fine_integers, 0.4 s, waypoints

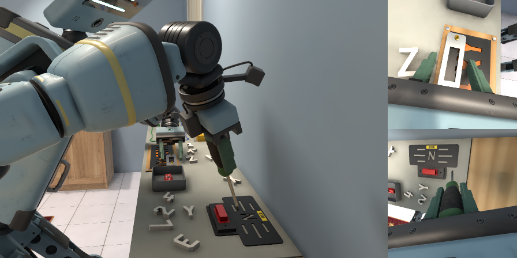R 403 -426 209, 34 27 -90, 18 -96 -21, 29. L 404 183 23, -9 -71 -70, -99 13 -1, 57. Base. Camera 235 -927 381, 22 95 -22, 97 -23 -1
40261,-42599,20861,-28349,-2058,-5402,2885,40423,18328,2269,16168,-18563,6893,5728,0,0,0

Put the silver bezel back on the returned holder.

40254,-42528,20829,-28417,-2077,-5366,0,40421,18321,1976,16195,-18576,6875,3128,-50,-45,1
